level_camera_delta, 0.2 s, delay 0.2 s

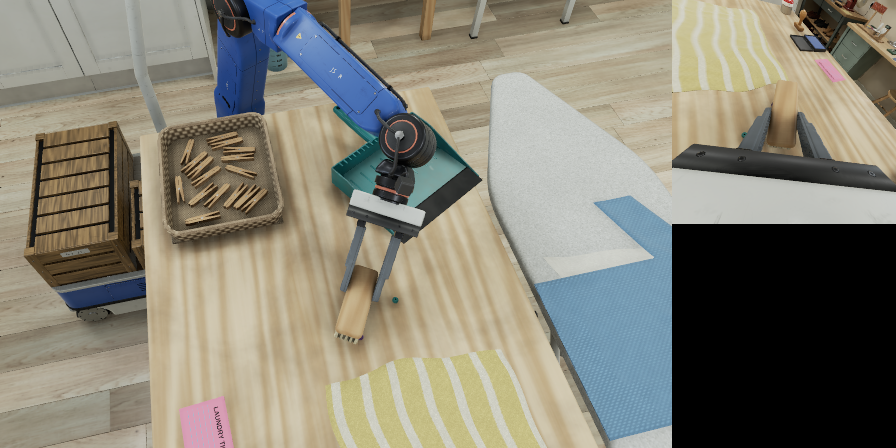R 31 900 484, -31 59 -75, -95 -16 26, 47. Camera 960, -1 82 57, 100 1 0

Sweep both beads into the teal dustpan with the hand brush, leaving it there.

R476499488502466510488
